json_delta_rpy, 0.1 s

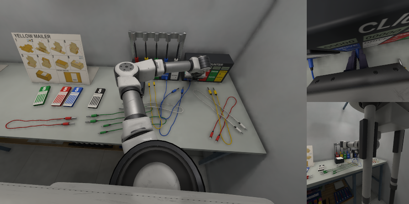R 839 -204 42, 50 -1 -87, 0 -100 1, 10. Base. Head 4 54. Camera 243 5 579, 59 4 -81, 6 -100 0

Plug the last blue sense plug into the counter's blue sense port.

{"arm": {"grip": 0.22}}
